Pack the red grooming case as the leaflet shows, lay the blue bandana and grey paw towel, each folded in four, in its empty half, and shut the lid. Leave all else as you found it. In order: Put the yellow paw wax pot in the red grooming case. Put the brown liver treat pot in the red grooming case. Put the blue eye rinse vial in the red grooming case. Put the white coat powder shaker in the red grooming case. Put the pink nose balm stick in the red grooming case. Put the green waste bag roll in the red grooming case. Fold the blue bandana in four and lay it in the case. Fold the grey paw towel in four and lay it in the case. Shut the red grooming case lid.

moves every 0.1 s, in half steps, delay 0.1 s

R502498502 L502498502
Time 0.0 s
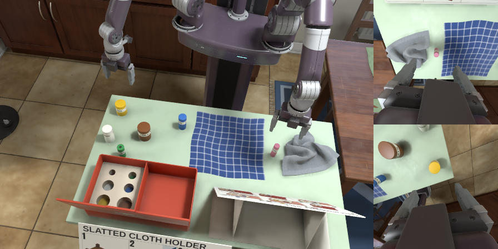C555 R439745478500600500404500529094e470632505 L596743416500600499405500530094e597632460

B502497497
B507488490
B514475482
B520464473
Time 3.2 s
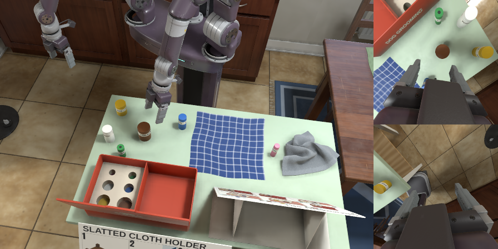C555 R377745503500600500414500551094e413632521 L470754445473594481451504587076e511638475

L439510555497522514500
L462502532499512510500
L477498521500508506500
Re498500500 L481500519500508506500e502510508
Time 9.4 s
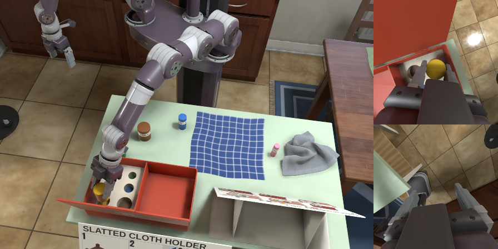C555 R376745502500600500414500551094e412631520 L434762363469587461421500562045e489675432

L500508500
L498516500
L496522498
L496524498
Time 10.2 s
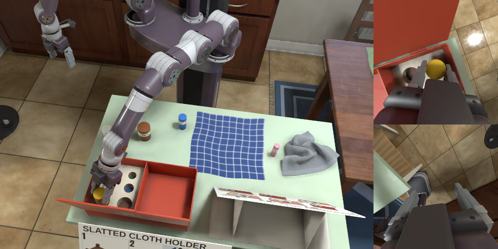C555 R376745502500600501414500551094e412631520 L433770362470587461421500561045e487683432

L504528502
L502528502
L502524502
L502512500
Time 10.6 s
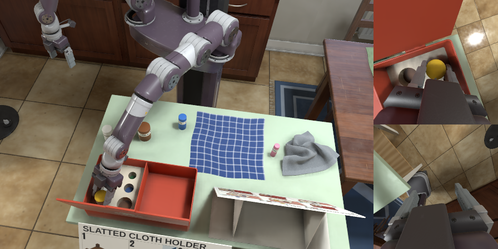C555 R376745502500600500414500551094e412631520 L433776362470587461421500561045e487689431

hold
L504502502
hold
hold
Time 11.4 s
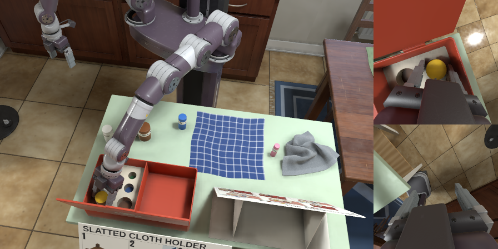C555 R376745502500600501414500551094e412631520 L433778362469587461421499562052e487691431

L502468504
L504444506
L511424523
L520418543502502498505
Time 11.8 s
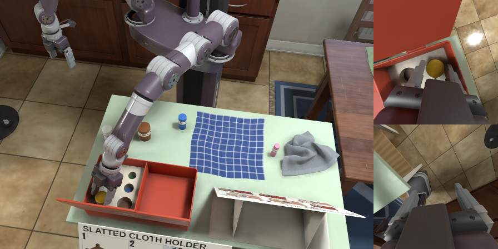C555 R376745502500600501414500551094e412631520 L433769363469587461421499562053e488679432

L532438572504506496500
L543470594506506494504
L549488605506506494500
L549496609506508494503
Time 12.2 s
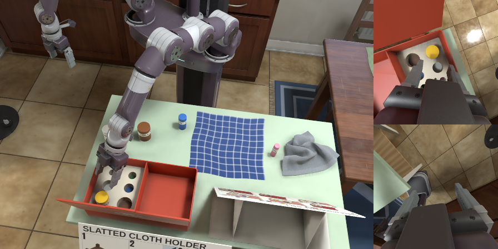C555 R376745502500600501414500551094e412631520 L440758380470588464423500564062e490657439

L549498607506510494500
L547498602506510492504
L540500588506508494500
L532500572504506496500
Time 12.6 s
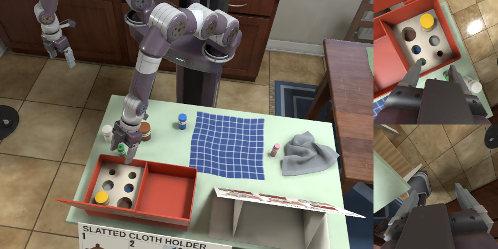C555 R376745502500600501414500551094e412631520 L450758402471591469428501569069e492646447

L527498563504506496500
L530498574506508496503
L540498590506512494500
L545502602504514494504
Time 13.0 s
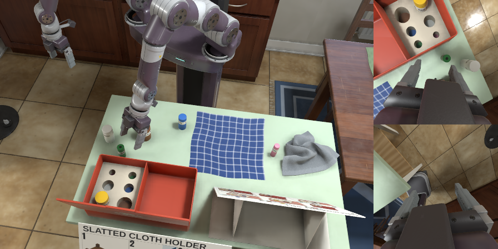C555 R376745502500600501414500551094e412631520 L456758417472592473432500573072e493640453

L547506608504514494500
L541516592504512496500
L531528568504508498500
L518526541
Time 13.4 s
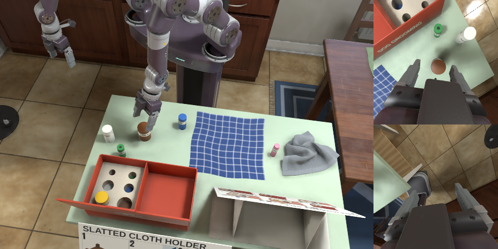C555 R377745503500600500414500551094e412631520 L465760438473594478439501579076e490639458

L509512516
L506502504502500500500
hold
hold
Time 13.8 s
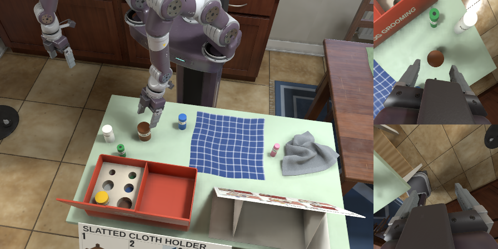C555 R376745502500600501414500551094e412631520 L467763441473594479440500580076e489640458

L496516498
L492534492
L489548487
L487554487
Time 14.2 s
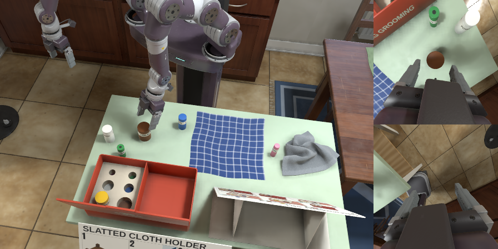C555 R376745502500600500414500551094e412631520 L465768440473594479440500580076e486647455

L490544492
L496526496
L500510500
hold
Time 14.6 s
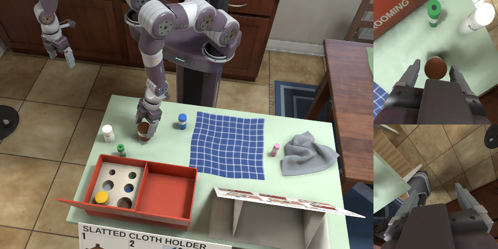C555 R376745502500600500414500551094e412631520 L463777438473594480440500580076e482654453

hold
L502498500500500500469
L502500500
hold
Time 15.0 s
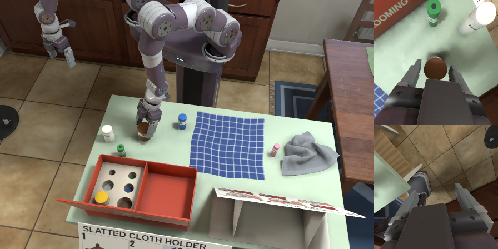C555 R376745502500600500414500551094e412631520 L463777438473594479440500580050e482654453

hold
hold
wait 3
L502476500
L502446500
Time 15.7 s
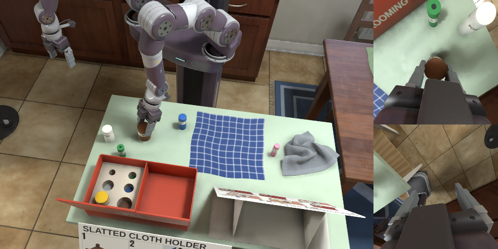C555 R376745502500600501414500551094e412631520 L463775438473594479440500580051e483652453

L502418496500498500500
L501402486500496500500
L498408462500492500500
L493424434500486500500
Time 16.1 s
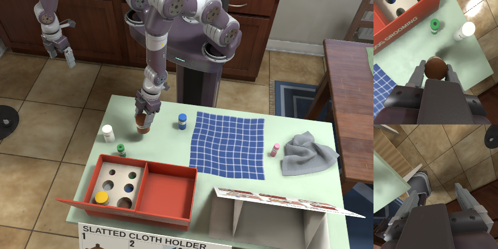C555 R377745503500600500414500551094e412631520 L463756435474594479437500578051e493636459

L489452409500482500500
L487476395500482500500
L489492391498484502500
L492496389498484502500
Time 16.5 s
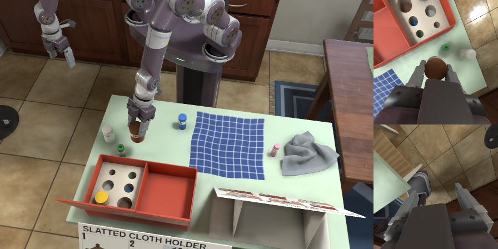C555 R376745502500600501414500551094e412631520 L459750413477594476428500569051e497636453

L492498389498484502500
L489498391498486502500
L487498391498486500500
L487498391498488500500
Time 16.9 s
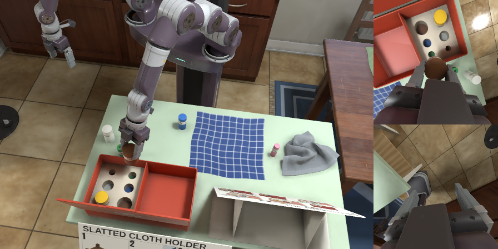C555 R377745502500600500414500551094e412631520 L456750390480594474421500561051e497645442

L487498391498490502500
L487500393498490502500
L489516403496492500500
L490532417496492500500
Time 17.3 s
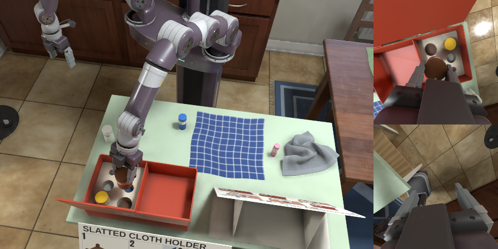C555 R376745502500600500414500551094e412631520 L453750369481594473417500555051e497656435

L495540448
L499538478
L502522496498500502500
hold
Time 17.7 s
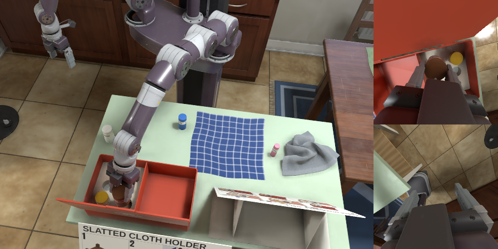C555 R377745502500600501414500551094e412630520 L452759360482594471415500553051e496672428

L502498502
hold
hold
hold
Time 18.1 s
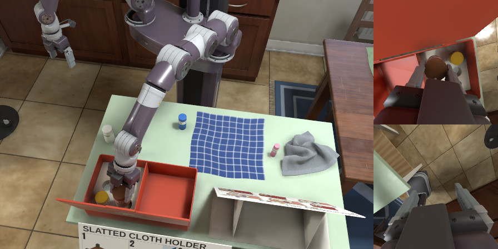C555 R376745502500600501414500551094e412631520 L452759360482594471415500553051e496672428

L502496502
L504494502
hold
hold
hold
